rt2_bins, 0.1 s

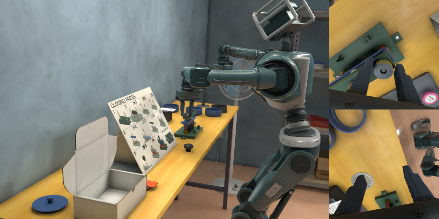R 377 -341 218, 2 14 -99, -99 17 1, 60. L 468 60 121, 0 1 -100, 74 67 1, 35. Base. Camera 3 1763 544, 32 -92 -22, -94 -33 3

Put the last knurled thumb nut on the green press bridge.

0 128 128 128 128 128 128 117 128 128 128 128 129 169 158 128 128 128
